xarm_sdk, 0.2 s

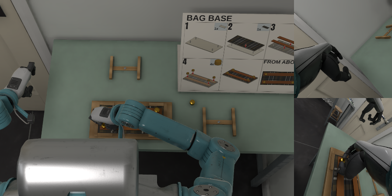R 387 39 22, 0 0 -100, 42 91 0, 4, tips 18 33 107, 18 60 109, 7 45 69. L 504 274 119, 41 -7 -91, -89 16 -42, 19, tips 17 -23 106, 17 -70 108, 6 -43 74. Base. Camera -52 -124 1310, 39 2 -92, 3 -100 -1
right.set_servo_cartesian([387.4, 38.7, 21.6, -179.9, -0.2, 155.1])
right.set_gripper_position(39)
right.move_thumb(17.7, 33.1, 106.6)
right.move_index(18.4, 60.4, 108.7)
right.move_middle(6.6, 44.6, 69.3)
left.set_servo_cartesian([503.8, 273.9, 118.6, -155.3, 0.2, -99.8])
left.set_gripper_position(166)
left.move_thumb(17.2, -23.1, 106.4)
left.move_index(17.0, -70.3, 107.8)
left.move_middle(6.4, -43.3, 74.2)
base.move(0.0, 0.0, 0.0)

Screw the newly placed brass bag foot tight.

right.set_servo_cartesian([387.0, 39.2, 21.4, -179.9, -0.1, 155.1])
right.set_gripper_position(50)
right.move_thumb(19.6, 31.1, 105.6)
right.move_index(17.5, 62.9, 107.7)
right.move_middle(6.6, 44.6, 68.6)
left.set_servo_cartesian([503.9, 273.8, 118.8, -155.3, 0.2, -99.8])
left.move_thumb(16.8, -23.0, 106.8)
left.move_index(16.8, -70.2, 107.1)
left.move_middle(6.4, -43.4, 74.2)
base.move(-0.1, -0.2, 0.0)
